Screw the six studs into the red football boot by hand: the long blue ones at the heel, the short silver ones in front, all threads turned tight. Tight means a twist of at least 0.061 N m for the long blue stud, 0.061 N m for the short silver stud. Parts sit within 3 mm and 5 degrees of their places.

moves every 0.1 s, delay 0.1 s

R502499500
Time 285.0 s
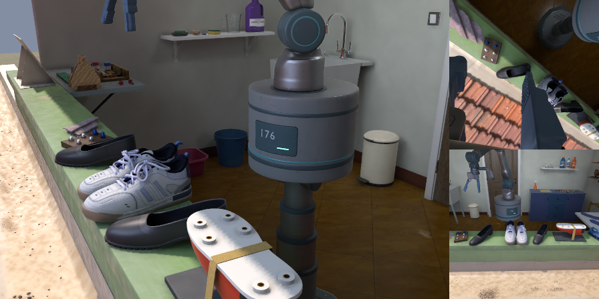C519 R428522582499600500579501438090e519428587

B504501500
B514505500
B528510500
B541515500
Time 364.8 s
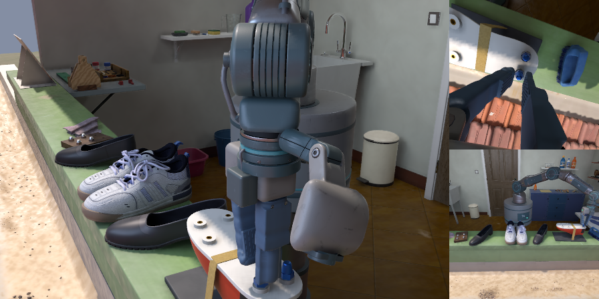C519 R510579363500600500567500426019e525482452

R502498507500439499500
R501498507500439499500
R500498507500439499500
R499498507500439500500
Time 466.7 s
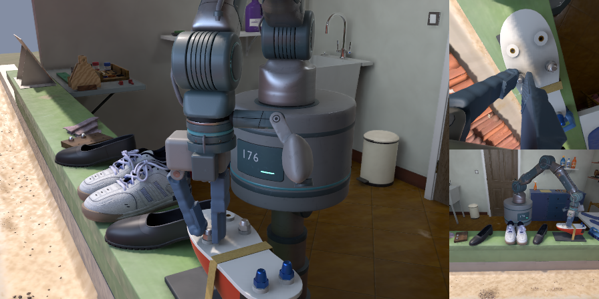C519 R492583393501600501595499469012e515462466

R498500498500556502500
R497500498500556502500
R497500499500556502500
R496500500500555502500
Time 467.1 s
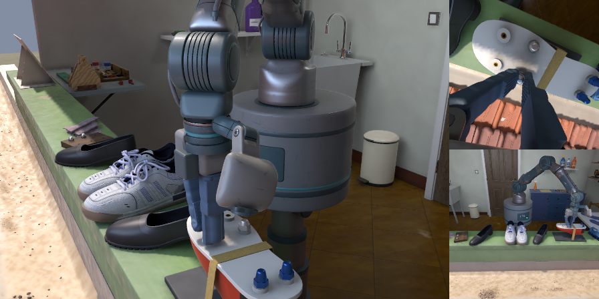C519 R492583392501600500544500410012e515463466

R496500500500549501500
R497500501500541501500
R498500501501532501500
R498500501501525501500
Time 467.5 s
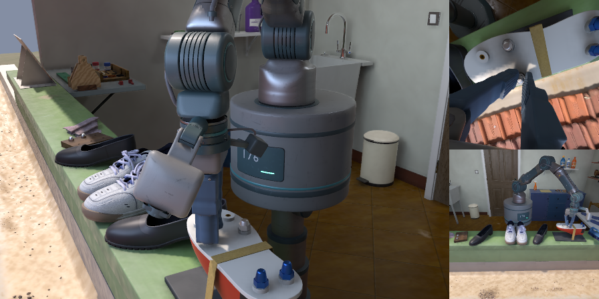C519 R490583392501600499480499402012e514463466

R498500501501519501500
R499500501500514501500
R499500501500509501500
hold
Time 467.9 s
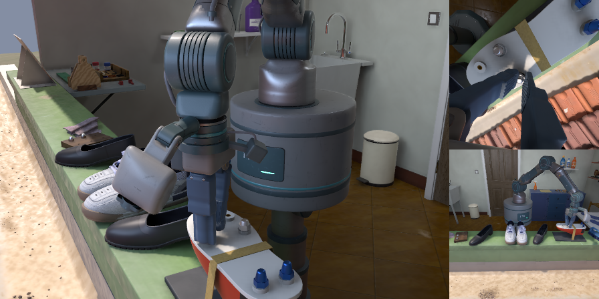C519 R490583392500600499457499410012e514463466

hold
R500499501500500500500
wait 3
R500498502500500500500
hold
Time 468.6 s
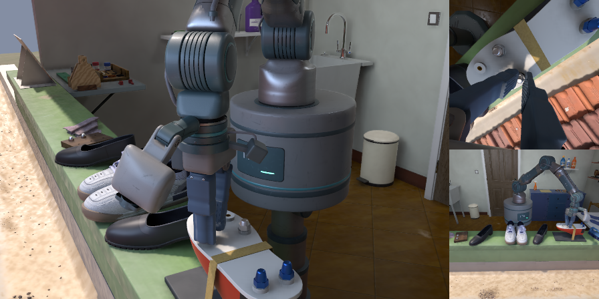C519 R490583392500600499457499410012e514463466

hold
hold
R500499501500500500511
hold
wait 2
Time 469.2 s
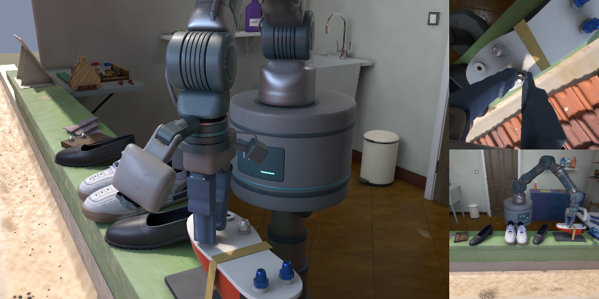C519 R490583392499600499458499409022e514463466

R500498502
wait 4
R499497501500501499500
R499494500501502499500
R499486500
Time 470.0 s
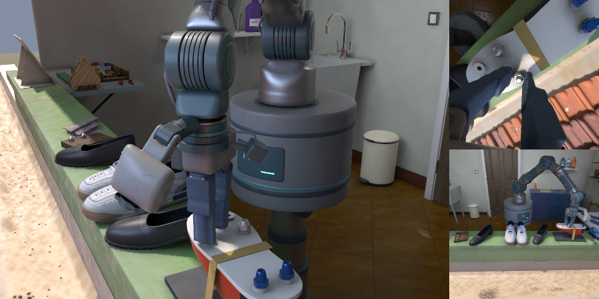C519 R490582392500600499457500410023e514463466

R498480503
R492477515500499500500
R484478529500497500500
R475483543500496500500
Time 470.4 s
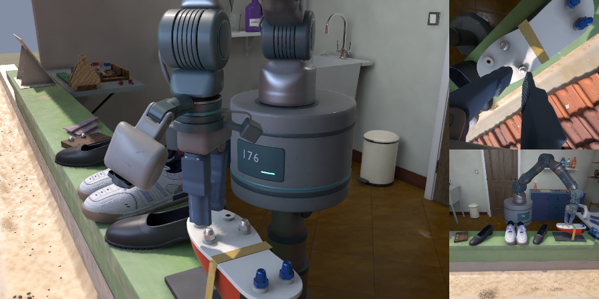C519 R488575395500600500457500410023e514459469

R469488552500496500500
R466493557500496500500
R466495558500496500500
R467497558501496500500
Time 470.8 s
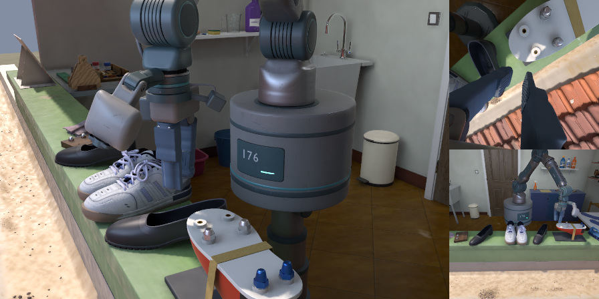C519 R473571420500600499463499407023e508446485

R467498557501496500500
R467500557500494500500
R467501557500493500500
R467501557501492500500
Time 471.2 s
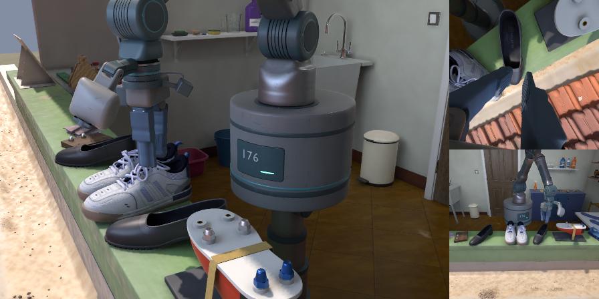C519 R459571444501600499471499404023e502441498

R467501557501492500500
R467502557501492501500
R467503557501492501500
R468503557501491500500
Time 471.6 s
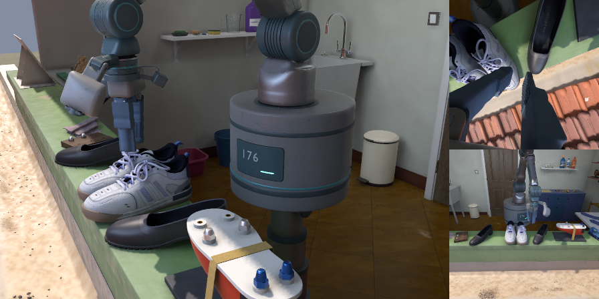C519 R447572464500600499481499402023e497439506

R467504556501491500500
R467505556501492501500
R467505556501493501500
R467505557501494500500
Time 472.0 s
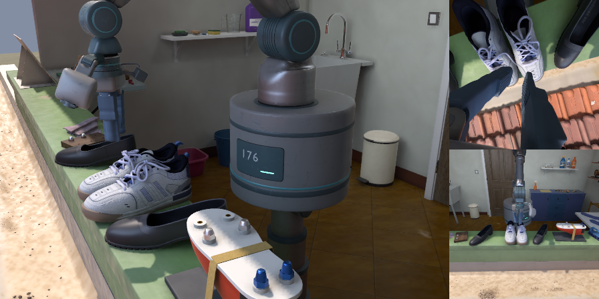C519 R433574488500600499493499400023e490439516

R467505556500495500500
R467506556500495501500
R467507556501495501500
R467507556501495501500
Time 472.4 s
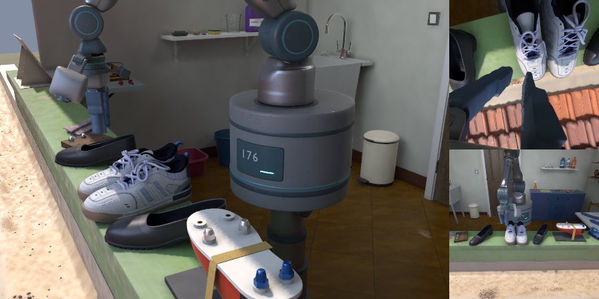C519 R417577515501600499502499400023e479443530

R467507556501495501500
R467508556501495501500
R467509556501496500500
R467509556501497500500
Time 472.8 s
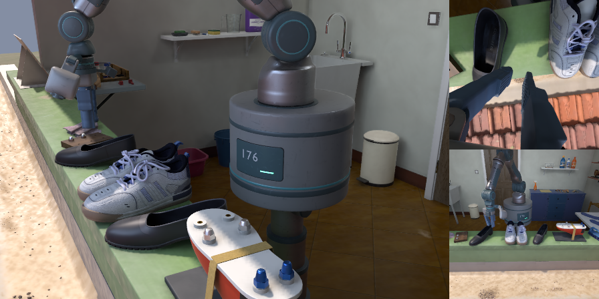C519 R403581539501600499509499400023e469449542

R467510556501498501500
R467511555
R467512555501499501500
R467512555501498501500
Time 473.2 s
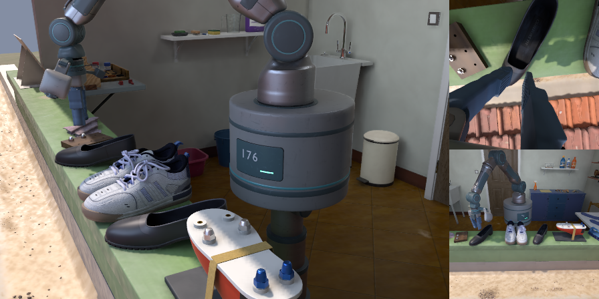C519 R391585560501600499511499401023e462456551

R467514555
R468516554500499501500
R469518552500499501500
R474518545
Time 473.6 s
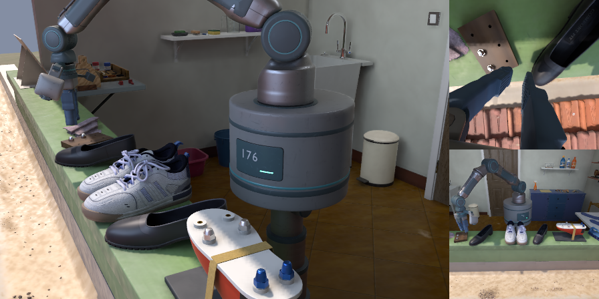C519 R377592583501600499514499401023e454471563

R479518536
R486517525
R491515516
R496510508
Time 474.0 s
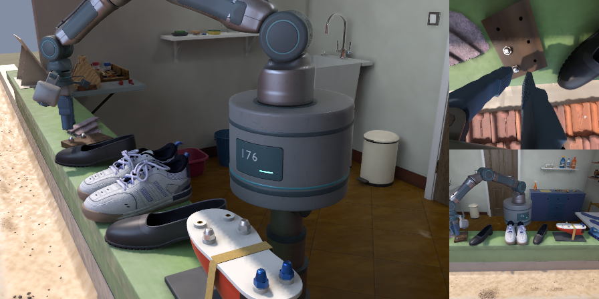C519 R369600597501600499514499401023e448487572

R499506503501500500500
R500503501
hold
hold
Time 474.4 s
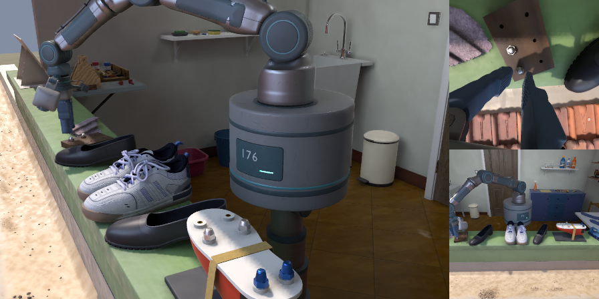C519 R368603599501600500514500401023e447492573

R502498500
hold
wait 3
R502498499
R504498499
